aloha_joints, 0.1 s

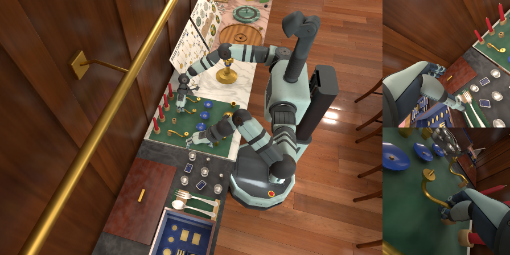R joints 97 4 18 52 -24 -38 -70, 594 -50 30, 1 0 -100, 11 99 0, 0, tips 13 42 102, 19 41 104, 4 32 100, -9 36 47. L joints 170 70 47 115 84 -11 -50, 424 369 354, 0 0 -100, -100 -1 0, 81, tips 13 10 103, 18 -89 104, 3 -89 105, -11 -90 102. Torso joints 717. Base. Camera 347 940 1344, 11 -55 -83, -99 -16 -2
[2.975, 1.230, 0.827, 2.003, 1.459, -0.197, -0.875, 1.00, 0.013, 0.010, 0.103, 0.018, -0.089, 0.104, 0.003, -0.089, 0.105, -0.011, -0.090, 0.102, 1.684, 0.074, 0.311, 0.916, -0.421, -0.672, -1.226, 0.00, 0.013, 0.042, 0.102, 0.019, 0.041, 0.104, 0.004, 0.032, 0.100, -0.009, 0.036, 0.047, 0.717, 0.000, 0.000, 0.000]

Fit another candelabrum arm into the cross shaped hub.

[2.976, 1.232, 0.827, 2.003, 1.460, -0.196, -0.875, 1.00, 0.013, 0.010, 0.103, 0.018, -0.089, 0.104, 0.003, -0.089, 0.105, -0.011, -0.090, 0.102, 1.696, 0.073, 0.310, 0.925, -0.421, -0.672, -1.222, 0.00, 0.017, 0.066, 0.086, 0.015, 0.026, 0.096, 0.003, 0.027, 0.097, -0.009, 0.036, 0.047, 0.717, 0.000, 0.000, 0.000]
